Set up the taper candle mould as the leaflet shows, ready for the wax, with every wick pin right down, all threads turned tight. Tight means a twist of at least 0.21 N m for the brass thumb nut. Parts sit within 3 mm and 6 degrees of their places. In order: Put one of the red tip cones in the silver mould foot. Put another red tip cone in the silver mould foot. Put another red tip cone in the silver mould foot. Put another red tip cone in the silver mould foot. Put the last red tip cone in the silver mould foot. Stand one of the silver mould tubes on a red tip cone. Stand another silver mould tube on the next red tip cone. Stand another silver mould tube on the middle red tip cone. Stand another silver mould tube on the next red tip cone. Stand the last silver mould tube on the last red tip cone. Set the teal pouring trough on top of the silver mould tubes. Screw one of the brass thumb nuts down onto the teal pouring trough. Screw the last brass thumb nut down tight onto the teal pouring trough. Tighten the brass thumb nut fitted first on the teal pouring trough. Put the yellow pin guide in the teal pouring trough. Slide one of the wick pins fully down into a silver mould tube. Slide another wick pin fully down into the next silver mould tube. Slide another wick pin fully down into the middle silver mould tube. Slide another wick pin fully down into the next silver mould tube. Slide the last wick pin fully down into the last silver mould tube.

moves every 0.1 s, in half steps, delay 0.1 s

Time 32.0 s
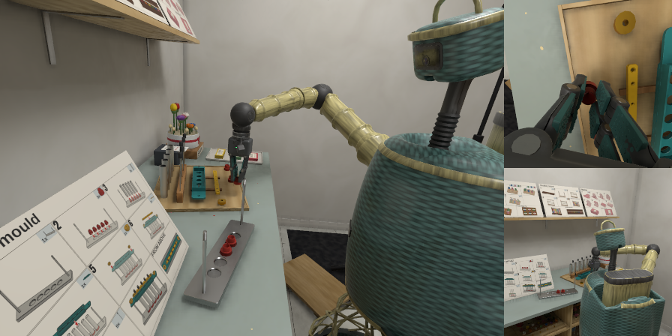C520 R495592489500600500403500525017e582521572

R485450413503502500500
R482462398e433458443
R480470394
R482480396
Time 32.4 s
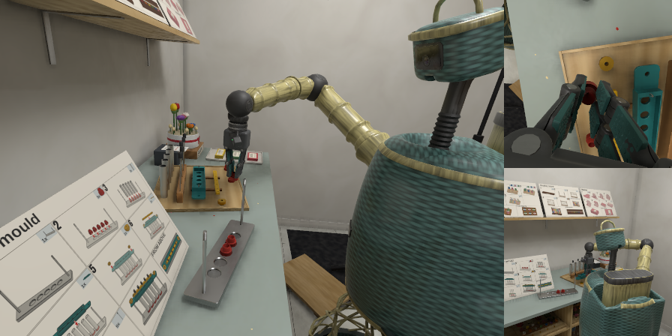C520 R491583469500600502403499526017e568512560

R482486393
R483492388
R484494390
R489496391
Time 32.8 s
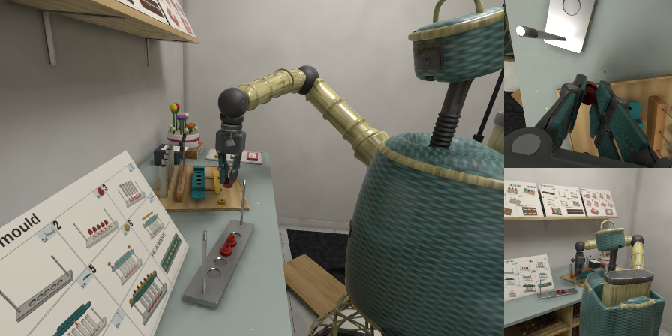C520 R488581445500600502403499526017e554505543

R492500391
R497504388
R501508390497500500500
R506514391
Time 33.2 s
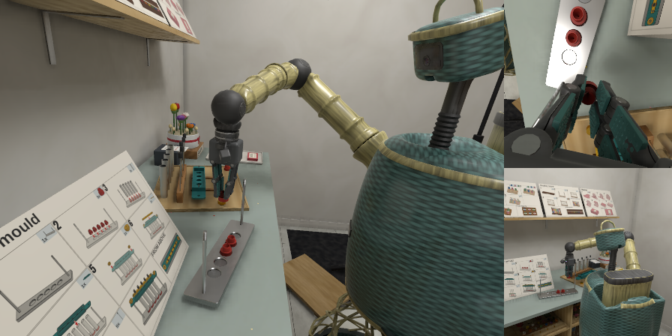C520 R487581421500600502404500526017e542500526

R507518392
R509526394
R507534401
R506544419
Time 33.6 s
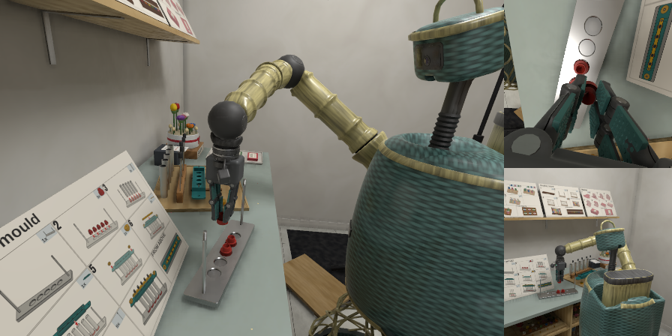C520 R489587399500600501404500526017e531500507

R502548441496500501500
R502544466
R501536487
R500520497
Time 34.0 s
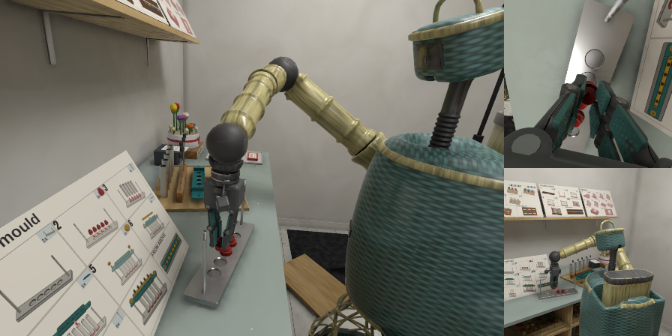C520 R489596390500600500404500526017e526503499

hold
hold
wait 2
R500520500
R500538500
